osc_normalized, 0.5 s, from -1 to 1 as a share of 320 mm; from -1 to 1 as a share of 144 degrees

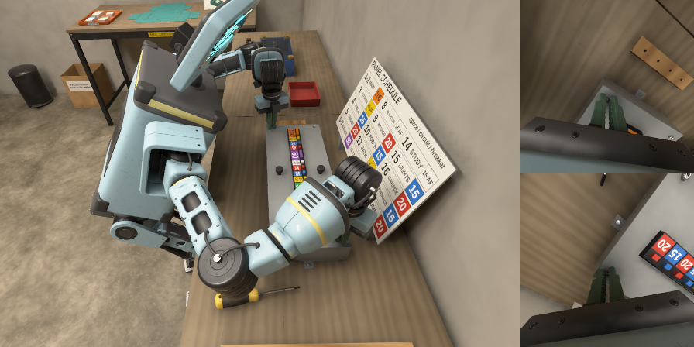R 442 -501 935, 2 0 -100, -58 82 -1, 8. L 398 27 935, 0 1 -100, 99 13 0, 8. Base. Camera 160 -884 1565, 15 72 -68, 97 -23 -2

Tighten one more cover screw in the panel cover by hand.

[0.001, 0.003, 0.000, 0.000, 0.001, 0.000, 0.64, 0.000, 0.000, 0.000, 0.000, 0.000, 0.000, 0.59, 0.000, 0.000, 0.000]
